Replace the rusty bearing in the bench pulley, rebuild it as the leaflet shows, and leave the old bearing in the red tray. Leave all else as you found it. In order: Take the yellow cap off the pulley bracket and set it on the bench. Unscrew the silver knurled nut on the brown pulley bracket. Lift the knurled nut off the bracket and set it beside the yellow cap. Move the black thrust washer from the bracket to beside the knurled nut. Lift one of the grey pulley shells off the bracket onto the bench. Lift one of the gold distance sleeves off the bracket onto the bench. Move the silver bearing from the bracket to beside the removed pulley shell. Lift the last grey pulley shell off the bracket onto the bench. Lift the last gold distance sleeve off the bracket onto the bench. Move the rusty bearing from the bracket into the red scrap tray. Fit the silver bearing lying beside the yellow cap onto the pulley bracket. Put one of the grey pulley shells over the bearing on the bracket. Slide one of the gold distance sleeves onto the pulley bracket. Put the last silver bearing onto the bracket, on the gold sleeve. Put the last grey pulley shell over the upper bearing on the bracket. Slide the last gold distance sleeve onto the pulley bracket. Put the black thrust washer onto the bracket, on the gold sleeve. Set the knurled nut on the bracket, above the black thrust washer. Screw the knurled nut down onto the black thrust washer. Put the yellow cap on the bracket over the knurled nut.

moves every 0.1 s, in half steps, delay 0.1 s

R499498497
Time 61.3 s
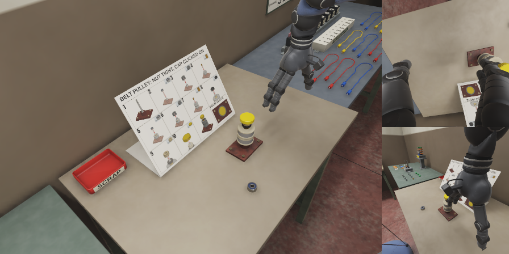C542 R577646437500600499415500447152t500408677i515590678m485590678e682535421

R502498496
R504496497 B500499502
R508496497500502500500 B500498505
R513498498500504500500 B500497508
R518498496500504500500 B500496510
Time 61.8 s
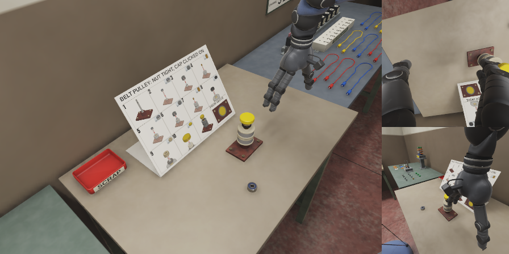C542 R577645437500600499415500447152t500408677i515590678m485590678e682535422

R521498495500504500500 B500495512
R523496496500506500500 B500494514
R525496496500508500500 B500494516
R528498495501508498500 B500493517
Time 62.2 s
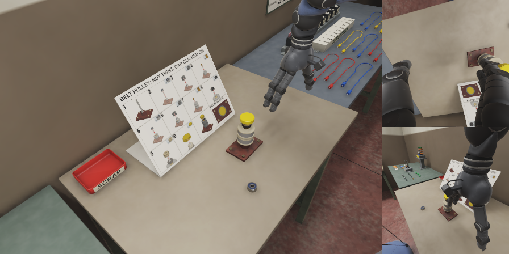C542 R577646437500600499415499447152t500408677i515590678m485590678e683537425

R533498496501508498500 B500492519
R535496496500508500500e537510492 B500491521
R538498496500508500500 B500491523
R538498496500508500500 B501491523
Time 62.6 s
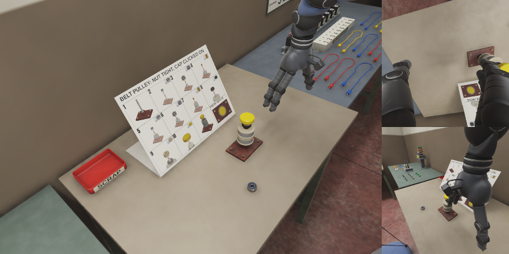C542 R577646437500600499415500448152t500408677i515590678m485590678e684539430

R538496494500510500500 B501491524
R539498496500510500500 B500491524
R541498495501510498500 B500490525
R542496494501510498500 B500490524
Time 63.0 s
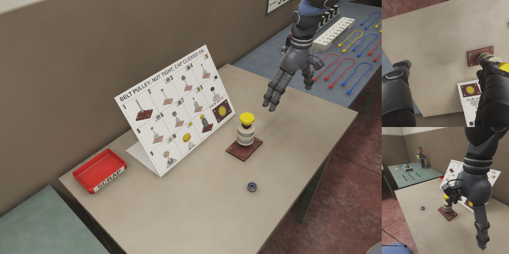C542 R577646437500600499415499448152t500408677i515590678m485590678e684542436

R539496495500508500500 B500490524
R539498496498508499500e541518494 B500491523
R538498495498510499500 B500491523
R536496495501510498500 B500491522
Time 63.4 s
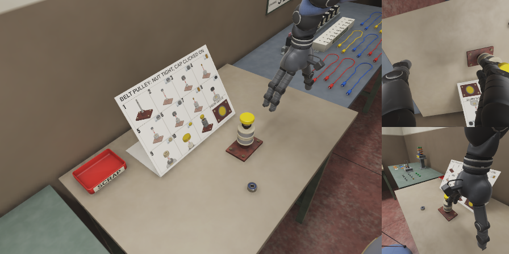C542 R577646437500600499415499447152t500408677i515590678m485590678e684546443

R534498495501508499500 B501491521
R531498496500506500500 B501492519
R528498497500506500500 B500493517
R527496496500506500500 B500494516
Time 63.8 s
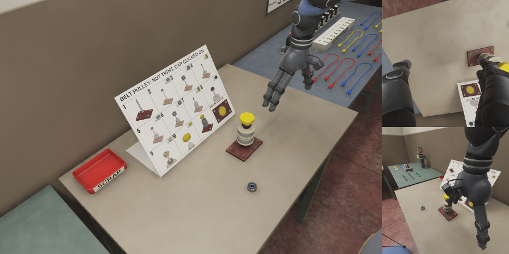C542 R576646437500600499415500447152t500408677i515590678m485590678e683549450

R523496494500506500500 B500495514
R518498496e521508496 B500496511
R516498496501504499500e516502496 B500496509
R510496496e511502498 B500497507
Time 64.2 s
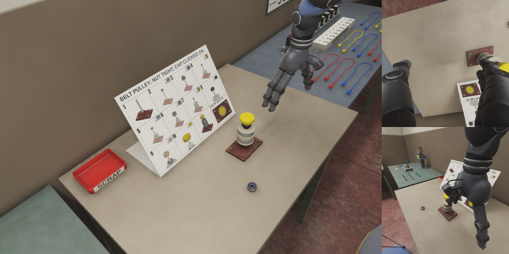C542 R576646437500600499415499447152t500408677i515590678m485590678e683552453

R506496497e510506499 B500498505
hold
hold
R502498496
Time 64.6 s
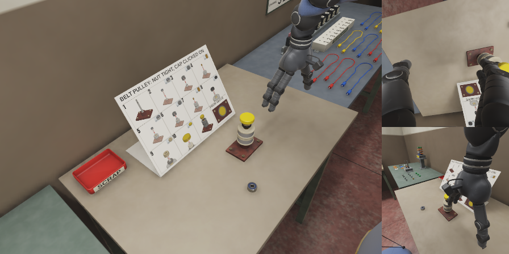C542 R576645437500600499415500447152t500408677i515590678m485590678e682551454

hold
hold
hold
R497480494
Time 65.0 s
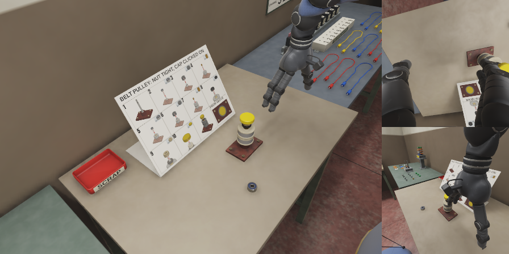C542 R576646437500600499415500447152t500408677i515590678m485590678e682551454

R489462491e498478489
R468448483e480456483
R448444472t500504500i500496500m500496500e454444482
R425452462t500512500i500488500m500488500e433442485
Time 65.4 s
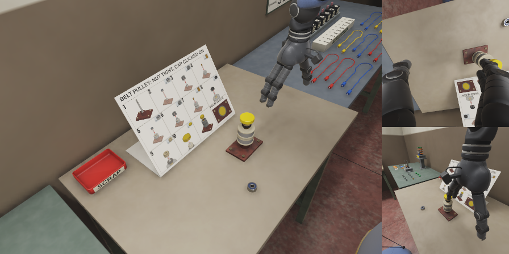C542 R572638435500600500415500447152t500408677i515590678m485590678e680546452

R413466457e419448487
R410484457501502501500t500510499i500490499m500490499e414460491
R410496457t500508499i500490499m500490499e412468496
R424508461t500507500i500489500m500489500e424482499
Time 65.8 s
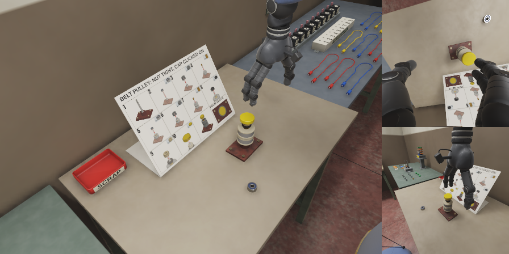C542 R554633427501600501415501448132t500422677i515576678m485576678e662533449

R441514470t500506500i500488500m500488500e440496503
R467516481t500506500i500487500m500487500e469506507
R485514489t500507500i500488500m500488500e488510508
R496508496t500508500i500488500m500488500
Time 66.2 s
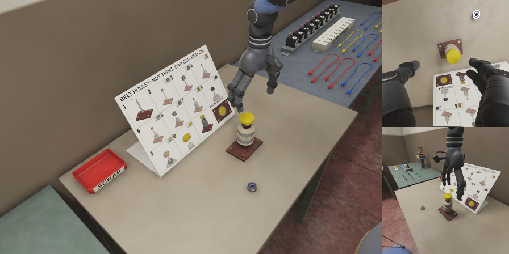C542 R543636422501600501415501448109t500430677i515562678m485562678e647529448

R499504496499500501500t500508500i500488500m500488500
Rt500509500i500488500m500488500
Rt500509500i500488500m500488500
R500498497t500510500i500495500m500495500
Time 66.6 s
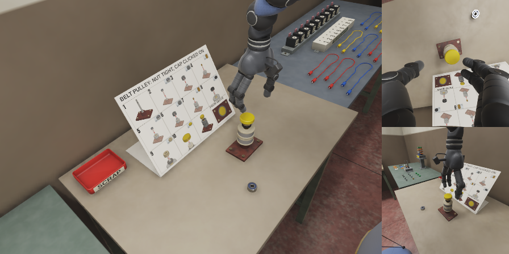C542 R542637422500600500415500448086t500440677i515548678m485548678e647530449

Rt500510500i500495500m500495500
Rt500510500i500496500m500496500
Rt500512500
R502496496t500507499i500494499m500494499
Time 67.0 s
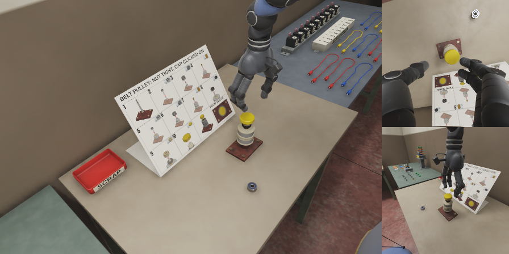C542 R542637422500600500415500448067t500452677i515541678m485541678e647530449

Rt500502500i500499500m500499500
R500496494t500505499i500496499m500496499
Rt500502500i500501500m500501500
hold
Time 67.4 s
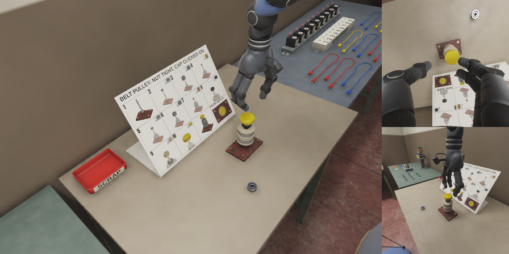C542 R542637422500600500415500448057t500458676i515538677m485538677e647530449

Ri500502501m500502501
R499504496
R496516490
R492530485
R488538484
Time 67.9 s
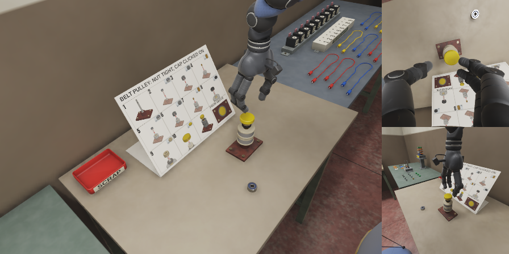C542 R542638421500600500415500448058t500459676i515540678m485540678e646531449

R488540484e478514512
R491540484
R495534488
R497524494
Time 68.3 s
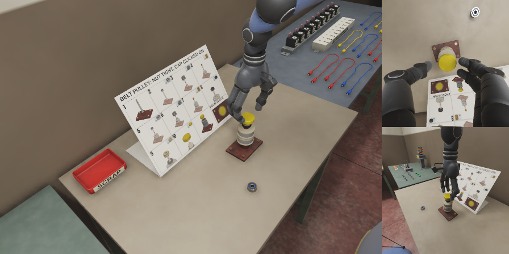C542 R540647419500600500415500448058t500459676i515540678m485540678e640533451

R499512496
R502506496
R502502496
hold
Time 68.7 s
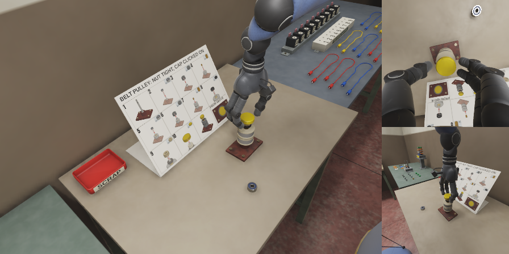C542 R539651418500600500415500448058t500459676i515540678m485540678e639535452

hold
Rt500508501i500491500m500491500
Rt500511501i500488500m500488500
Rt500511500i500489500m500489500
Rt500508498i500494499m500494499
